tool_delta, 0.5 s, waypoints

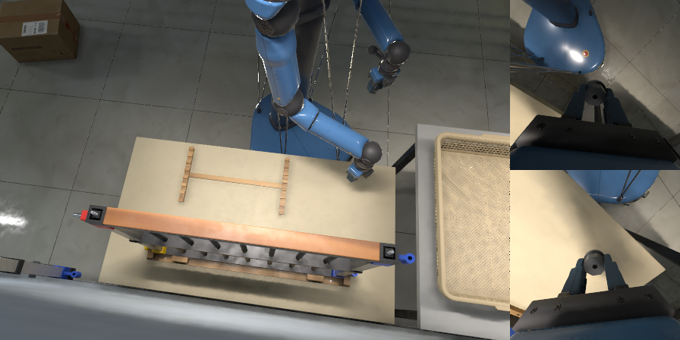R 364 1344 456, 0 100 0, 74 0 68, 34. L 443 1223 773, -3 100 7, 93 0 38, 34. Base. Camera 2010, -1 94 33, 100 2 0

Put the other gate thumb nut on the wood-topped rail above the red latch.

R500501382500500500466 L509500382500500500466 B500500500
